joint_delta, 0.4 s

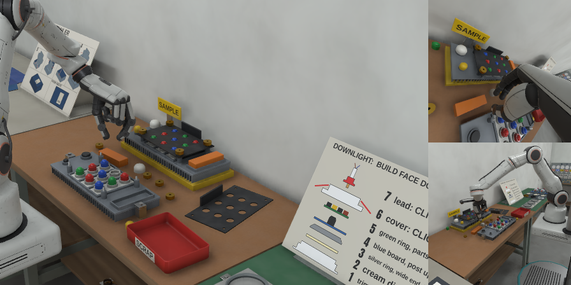R joints -39 31 94 -66 81 81, 587 244 112, -10 -13 -99, 68 -74 3, 23, tips 21 44 177, 34 88 178, 9 88 178, -14 58 89, -31 57 81. Torso joints 502. Base. Camera -460 -1275 909, 64 65 -41, 72 -69 1

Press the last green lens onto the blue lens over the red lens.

R494579380455498337501t500500500i500500500m500500500r500500504l501499503
